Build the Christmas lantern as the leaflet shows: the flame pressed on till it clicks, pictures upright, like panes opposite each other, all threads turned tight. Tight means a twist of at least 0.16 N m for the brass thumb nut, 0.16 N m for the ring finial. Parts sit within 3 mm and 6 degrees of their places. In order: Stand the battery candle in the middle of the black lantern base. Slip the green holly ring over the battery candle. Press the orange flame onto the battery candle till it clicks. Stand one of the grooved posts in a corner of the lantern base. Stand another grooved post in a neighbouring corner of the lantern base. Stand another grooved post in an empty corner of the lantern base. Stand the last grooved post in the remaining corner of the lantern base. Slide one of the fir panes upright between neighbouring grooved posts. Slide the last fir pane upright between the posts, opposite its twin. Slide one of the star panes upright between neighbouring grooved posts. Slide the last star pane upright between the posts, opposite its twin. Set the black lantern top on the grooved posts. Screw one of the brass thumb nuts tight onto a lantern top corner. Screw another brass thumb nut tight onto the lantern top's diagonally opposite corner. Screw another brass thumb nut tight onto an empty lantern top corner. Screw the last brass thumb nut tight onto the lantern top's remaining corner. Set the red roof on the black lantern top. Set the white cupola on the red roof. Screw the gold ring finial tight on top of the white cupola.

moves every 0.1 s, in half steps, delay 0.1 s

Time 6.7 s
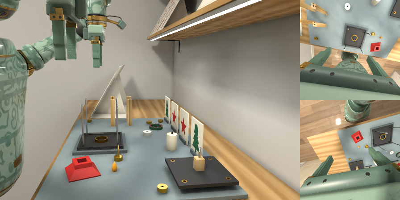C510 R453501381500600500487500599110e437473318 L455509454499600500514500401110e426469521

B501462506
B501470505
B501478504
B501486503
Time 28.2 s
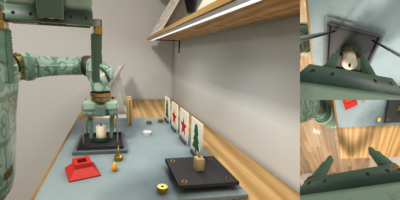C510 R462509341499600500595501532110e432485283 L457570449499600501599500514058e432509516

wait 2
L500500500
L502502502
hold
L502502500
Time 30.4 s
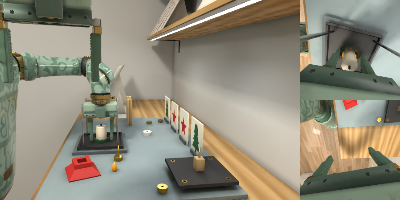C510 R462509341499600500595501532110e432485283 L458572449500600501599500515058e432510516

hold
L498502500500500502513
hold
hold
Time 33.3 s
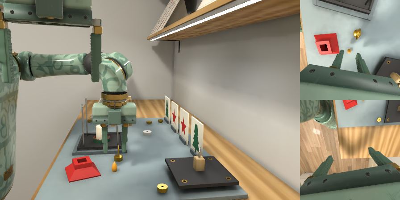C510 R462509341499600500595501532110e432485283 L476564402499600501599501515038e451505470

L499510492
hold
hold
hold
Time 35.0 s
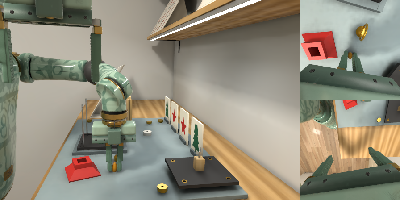C510 R462509341499600500595501532110e432485283 L476575400499600501599500515013e451513468

hold
hold
L498486502
L497472504
L492454511
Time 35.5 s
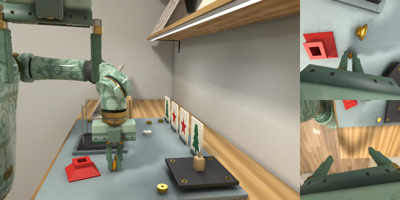C510 R462509341499600500595501532110e432485283 L476573401500600501599500515014e451512468

L487440522
L480430541500500500500
L473430559
L465440574
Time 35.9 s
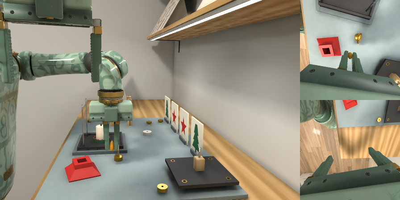C510 R462509341499600500595501532110e432485283 L472560407500600500599500515014e450504474

L461452581e478480582
L460466589e471488587
L462480593
L463492596
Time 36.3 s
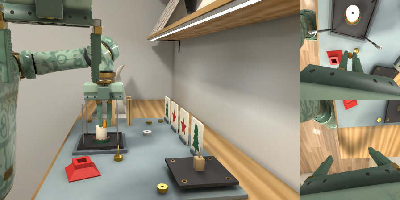C510 R462509341499600500595501532110e432485283 L465551425500600500599500515014e445499492

L467500594
L476508581
L482514566
L489514545
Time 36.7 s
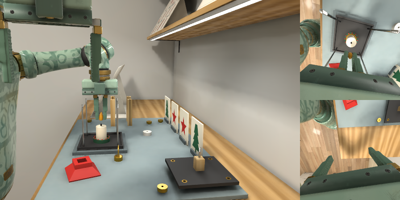C510 R462509341499600500595501532110e432485283 L459552443500600500599500515014e435499510

L494508527
L496504512
hold
L500500500
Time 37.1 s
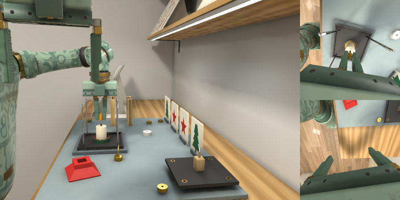C510 R462509341499600500595501532110e432485283 L457553449499600500599501515014e431500516

hold
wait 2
L498502500
L500506500
L500508500
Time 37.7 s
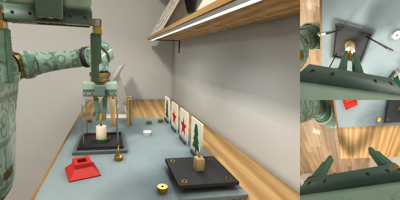C510 R462509341499600500595501532110e432485283 L457554449499600500599501515014e431500516

L500510498
L500510500
L500508500
L498508500
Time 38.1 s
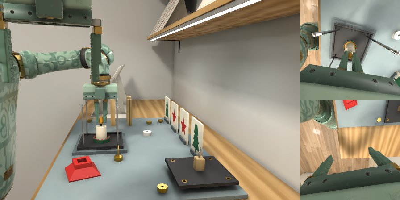C510 R462509341499600500595501532110e432485283 L458556449499600500599501515014e431501516

L498508500
L500508500
L500508500
L498508500
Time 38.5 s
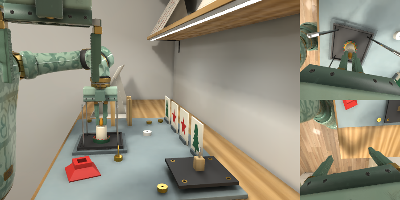C510 R462509341499600500595501532110e432485283 L458558448499600500599501515014e431502516

L498508500
L500500500
hold
L500500500
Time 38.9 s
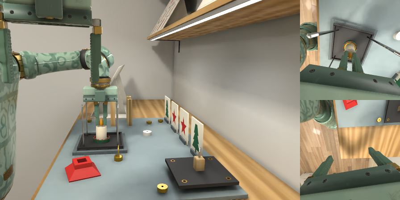C510 R462509341499600500595501532110e432485283 L458558448499600500599501515014e431502516

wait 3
L498502500
L498506500
L498508500502500500500
L500510500
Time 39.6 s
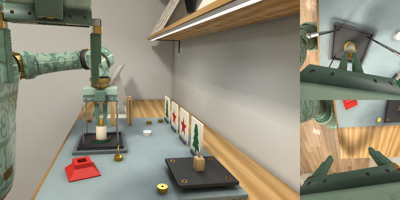C510 R462509341499600500595501532110e432485283 L458558448500600500599500515014e431502516

L500512500500500500500
L498514502
hold
hold
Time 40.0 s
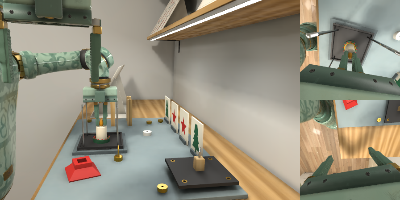C510 R461509341499600500595501532110e432485283 L458558448500600501599500515014e431502516

L500508500
L500502500
hold
hold
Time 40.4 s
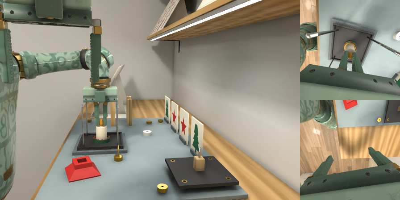C510 R462509341499600500595501532110e432485283 L458558448500600501599500515014e431502515

L498502500
hold
L498502500500500500512
hold
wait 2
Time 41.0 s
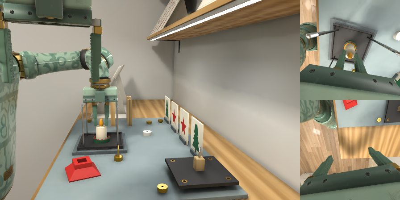C510 R462509341499600500595501532110e432485283 L458559448500600501599500515026e431502515

hold
hold
L500486500
L500470500
L500452502
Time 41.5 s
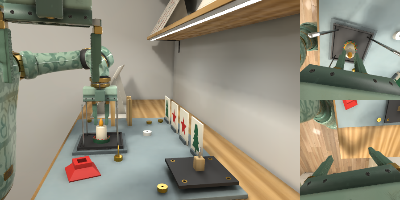C510 R462509341499600500595501532110e432485283 L458557448500600501599500515026e431502515

L501440506
L503430519
L507422535
L510422554
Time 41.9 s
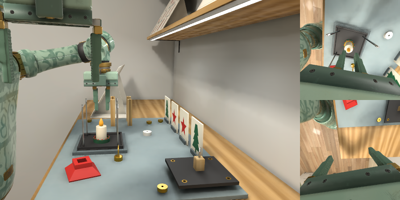C510 R462509341499600500595501532110e432485283 L458543451500600501599500515026e429495516

L516430569
L522450582
L527468591500500500518
L530486596
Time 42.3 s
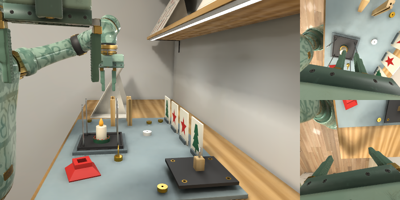C510 R462509341499600500595501532110e432485283 L463530467500600500599500515031e420487522

L532502596
L534516596
L536526595502498500500
L537538591
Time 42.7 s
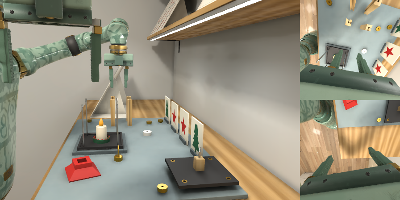C510 R462509341499600500595501532110e432485283 L470531488500600500599500515044e412488528

L534544584
L528544571
L522540556
L514530539
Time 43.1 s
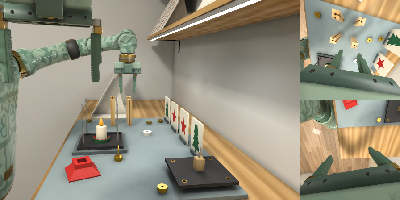C510 R462509341499600500595501532110e432485283 L476540505499600500599501516044e410492531

L507520521
L503510509
hold
hold
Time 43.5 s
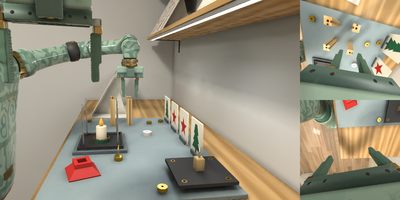C510 R462509341499600500595501532110e432485283 L478543509500600500599500516044e410494531

hold
L500514502
L500532502
L500550502
L498558500
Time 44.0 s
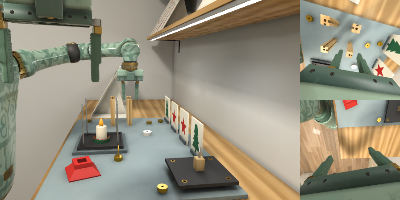C510 R462509341499600500595501532110e432485283 L478548509500600501599500515044e410496532

L498548500
L498530500
L500512500
hold
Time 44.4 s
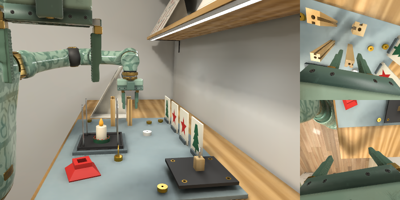C510 R462509341499600500595501532110e432485283 L478557509499600501599501515044e410500533

hold
L498498500500500500460
L498498500500500500460
L498500500500500500477
